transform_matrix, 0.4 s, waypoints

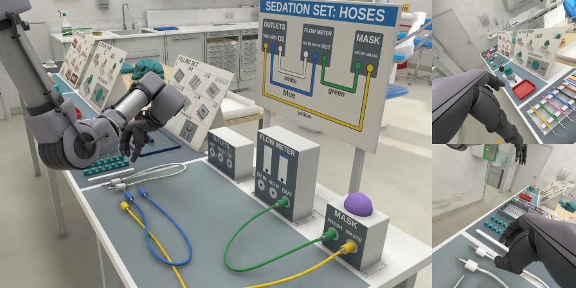R 395 -209 957, -25 17 -95, 39 92 6, 28, tips 15 25 124, 22 68 125, 5 69 125, -11 40 66, -27 38 59. L 515 321 1141, 21 -11 -97, -66 -74 -6, 96, tips 15 12 123, 26 -105 124, 5 -106 125, -16 -106 122, -40 -102 103. Base. Camera -409 -884 1430, 83 40 -39, 44 -90 0
right matrix: -0.887 0.386 -0.253 0.395 0.352 0.920 0.169 -0.209 0.298 0.061 -0.953 0.957; gripper: 0.028; thumb: 0.015 0.025 0.124; index: 0.022 0.068 0.125; middle: 0.005 0.069 0.125; ring: -0.011 0.040 0.066; little: -0.027 0.038 0.059
left matrix: 0.718 -0.665 0.206 0.515 -0.658 -0.745 -0.108 0.321 0.225 -0.058 -0.973 1.141; gripper: 0.096; thumb: 0.015 0.012 0.123; index: 0.026 -0.105 0.124; middle: 0.005 -0.106 0.125; ring: -0.016 -0.106 0.122; little: -0.040 -0.102 0.103
base: 0.000 0.000 0.000

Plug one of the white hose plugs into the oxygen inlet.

right matrix: -0.887 0.387 -0.250 0.396 0.353 0.920 0.171 -0.210 0.296 0.063 -0.953 0.957; gripper: 0.029; index: 0.022 0.069 0.126; middle: 0.005 0.068 0.125; ring: -0.012 0.041 0.065; little: -0.027 0.038 0.058
left matrix: 0.719 -0.664 0.205 0.516 -0.658 -0.746 -0.104 0.320 0.222 -0.060 -0.973 1.141
base: -0.010 -0.001 0.042
